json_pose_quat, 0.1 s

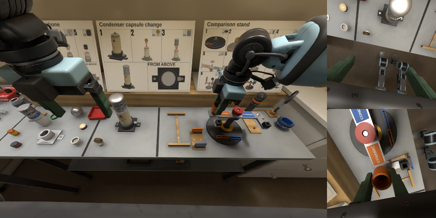R 498 -198 157, 0 0 -100, -99 14 0, 35. L 383 199 262, 0 0 -100, 0 -100 0, 110. Base. Head 1 49. Camera 217 1 465, 66 1 -75, 2 -100 0
{"right": {"position": [0.498, -0.198, 0.157], "rotation": [0.002, -0.657, 0.754, 0.001], "gripper": 0.035}, "left": {"position": [0.383, 0.199, 0.262], "rotation": [0.002, 1.000, 0.000, 0.000], "gripper": 0.110}, "base": [0.000, 0.000, 0.000], "head": [0.018, 0.851]}

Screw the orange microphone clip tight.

{"right": {"position": [0.499, -0.198, 0.158], "rotation": [0.005, -0.448, 0.894, 0.004], "gripper": 0.030}, "left": {"position": [0.383, 0.199, 0.261]}, "head": [0.021, 0.850]}
